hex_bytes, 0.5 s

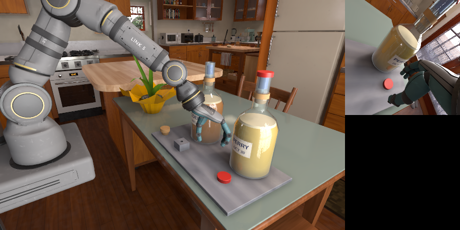R 110 289 499, 0 100 0, 95 0 -30, 55, tips 13 6 104, 18 73 105, 3 73 105. Base. Camera 423, 0 39 92, 100 1 0

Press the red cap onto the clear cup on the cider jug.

8329B6ADC8058038E750E800800800800800800800800800800800800
